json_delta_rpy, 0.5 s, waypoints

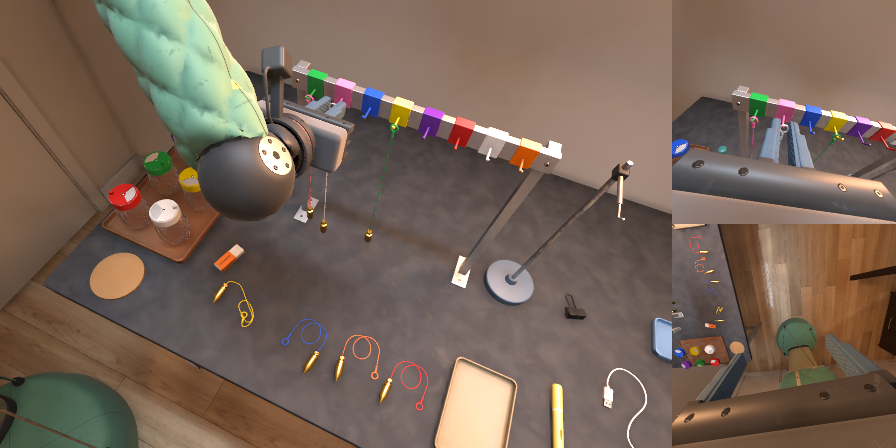R 543 42 568, 0 0 -100, 0 -100 0, 110. L 694 620 362, 12 93 -34, 99 -13 0, 12. Camera 801 221 714, -11 53 -84, 96 29 5

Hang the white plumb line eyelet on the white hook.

{"right": {"position": {"x": -0.8, "y": -0.2, "z": 0.3}}, "left": {"position": {"x": 25.2, "y": -19.3, "z": 7.6}, "rotation": {"roll": -0.1, "pitch": -0.1, "yaw": 0.1}, "grip": 0.00}}
